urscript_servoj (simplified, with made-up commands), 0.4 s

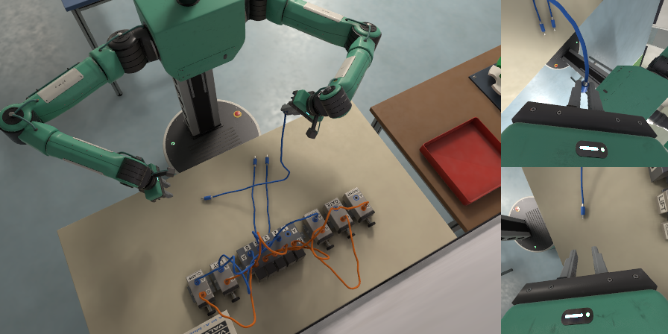R joints 100 74 -105 117 -78 70 -40, 496 -333 171, 5 31 -95, 98 -19 -1, 28. L joints 88 37 -72 92 -46 106 21, 501 121 342, -59 -34 -73, -52 -54 66, 13. Torso joints 653. Base. Camera 1056 -306 1389, -37 20 -91, 47 88 -1
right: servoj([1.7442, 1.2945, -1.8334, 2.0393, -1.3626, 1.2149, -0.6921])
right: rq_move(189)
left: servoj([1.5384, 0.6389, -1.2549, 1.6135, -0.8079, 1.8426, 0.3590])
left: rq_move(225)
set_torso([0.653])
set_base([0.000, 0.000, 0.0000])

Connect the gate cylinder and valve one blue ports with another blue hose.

right: servoj([1.7521, 0.8200, -1.9559, 1.9748, -1.5765, 1.4447, -0.1782])
right: rq_move(202)
left: servoj([1.5413, 0.6397, -1.2531, 1.6149, -0.8046, 1.8426, 0.3616])
left: rq_move(255)
set_torso([0.651])
set_base([0.000, 0.000, -0.0003])
